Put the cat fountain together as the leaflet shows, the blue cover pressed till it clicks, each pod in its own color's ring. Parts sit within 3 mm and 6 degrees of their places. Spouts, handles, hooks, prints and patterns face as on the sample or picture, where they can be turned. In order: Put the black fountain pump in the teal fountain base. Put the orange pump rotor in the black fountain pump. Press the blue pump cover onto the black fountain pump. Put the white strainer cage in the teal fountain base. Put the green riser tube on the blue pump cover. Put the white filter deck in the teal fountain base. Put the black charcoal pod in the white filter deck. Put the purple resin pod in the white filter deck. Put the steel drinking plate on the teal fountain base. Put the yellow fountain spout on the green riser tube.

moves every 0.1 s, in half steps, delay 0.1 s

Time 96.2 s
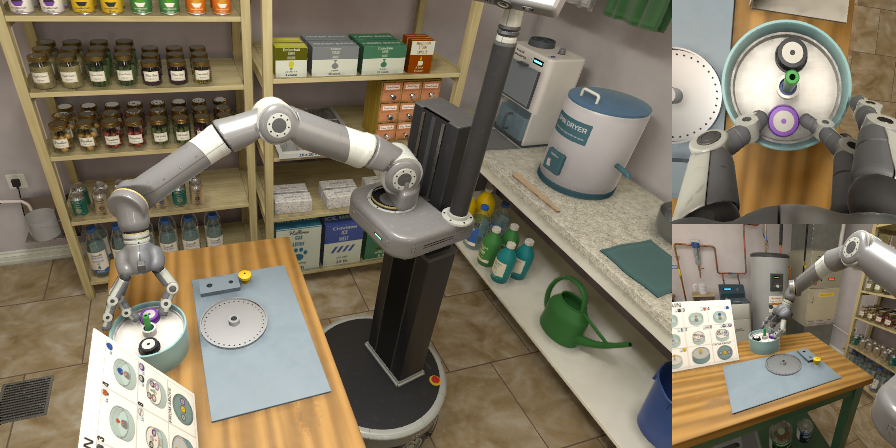C536 R397726459514590458407497464044t500465676i530595677m500533678r470594677e469623525

Ri500521488m500501500r500520489
R500498500i500520487r500519488
R500488500i500515489r500514490
R500476500i500510492r500512491
R508460502501504502500i500507494r500509493
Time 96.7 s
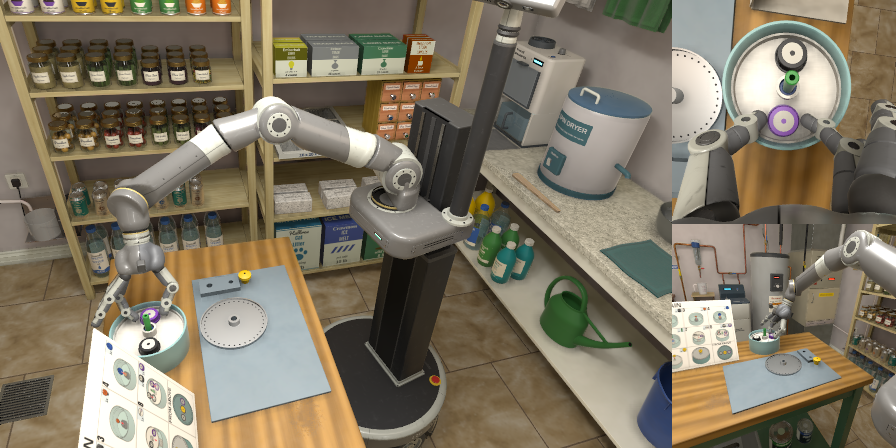C536 R397724459514590458407497464046t500464676i530619662m500533678r470617663e470621526

R524452504504508502500t500498500m500502500
R549458510508516502500i500502498
R572474514514524503500
R587488514517528504500
R592498515518530503500
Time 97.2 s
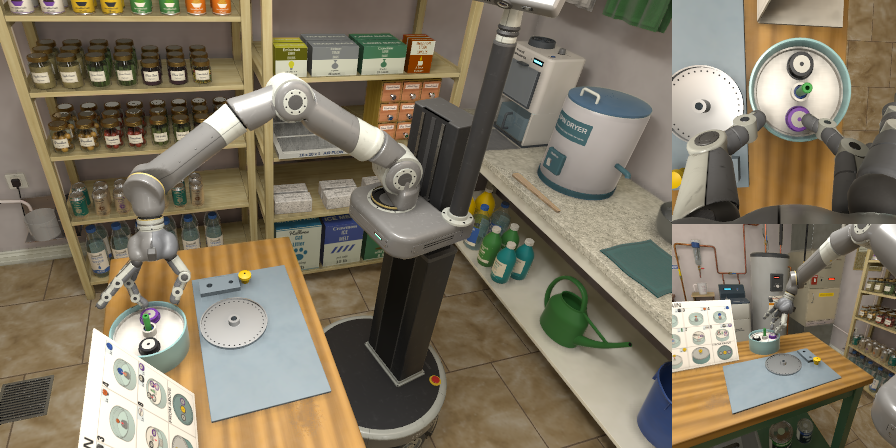C536 R409715461505593464402497479049t500463676i530624657m500535678r470624657e485600525

R593508517517530501500
R592514518517530501500
R592518518518530498500
R591520516520530497500
R580522514517526497500
